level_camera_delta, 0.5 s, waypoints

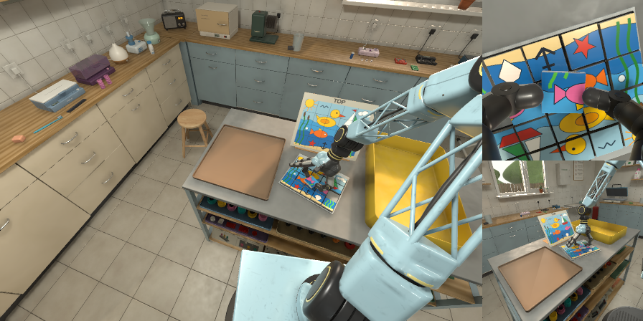R 335 788 509, -25 97 -6, -55 -9 83, 41, tips 0 -33 158, 30 117 163, 0 32 160, -30 116 164. Base. Camera 844, 0 78 63, 100 0 0

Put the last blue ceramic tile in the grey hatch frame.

R597514446500462501485t500502499i500503498m500497499r500501499 B500500500
